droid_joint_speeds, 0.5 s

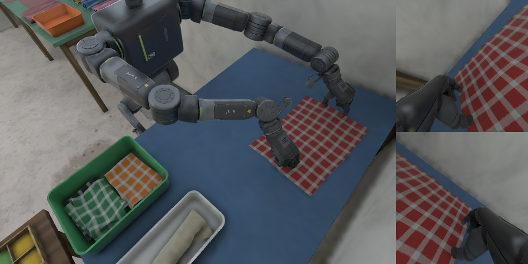R joints 81 1 -92 46 48 -62 67, 678 -9 32, 0 -1 -100, 99 -16 0, 39, tips 15 10 125, 15 83 125, 6 44 74, -10 40 66, -22 39 59. L joints 75 27 -68 39 60 -48 3, 723 324 31, 2 14 -99, -99 14 0, 38, tips 15 -11 124, 15 -83 125, 6 -44 74, -10 -40 66, -22 -39 59. Torso joints 271. Base. Camera 778 -454 740, -48 39 -79, 74 66 -12

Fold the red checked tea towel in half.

[-0.06, -0.02, -0.01, -0.05, -0.05, 0.06, 0.03, 0.59, 0.000, 0.000, 0.000, 0.000, 0.000, 0.000, 0.000, 0.000, 0.000, 0.000, 0.000, 0.000, 0.000, 0.000, 0.000, -0.04, -0.04, 0.01, -0.09, 0.01, 0.06, -0.05, 0.60, 0.000, 0.000, 0.000, 0.000, 0.000, 0.000, 0.000, 0.000, 0.000, 0.000, 0.000, 0.000, 0.000, 0.000, 0.000, 0.000, 0.000, 0.000, 0.000]
